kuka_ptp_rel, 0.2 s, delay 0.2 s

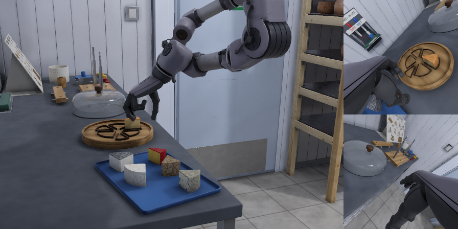R joints 53 -22 8 137 32 -136, 617 82 148, 0 0 -100, 100 0 0, 96, tips 15 -12 123, 26 105 124, 5 106 125, -16 106 122, -40 102 103. L joints -20 2 95 -33 -56 68, 330 356 103, 0 -1 -100, -60 -80 1, 47, tips 15 -16 125, 23 -78 126, 5 -78 125, -11 -40 66, -27 -38 60. Torso joints 762. Base. Camera -706 953 466, 79 -54 -29, -56 -83 0

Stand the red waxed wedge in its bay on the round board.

L: PTP_REL {A1 -1.55, A2 0.86, A3 1.22, A4 2.97, A5 -11.08, A6 15.28}
